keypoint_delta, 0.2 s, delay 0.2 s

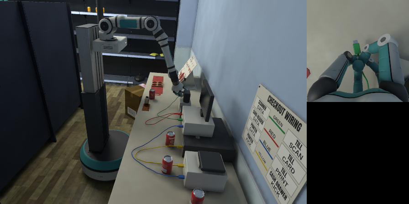R 275 704 1487, 37 89 27, -23 37 -90, 15, tips 0 16 122, 19 -10 106, 7 6 134, 13 -17 88, -6 -3 133. Base. Camera 760, 2 46 89, 100 -5 0

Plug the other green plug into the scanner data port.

R483489514491522439484506446t500502497i500500499m490493490r499501505l510505491 B500500500
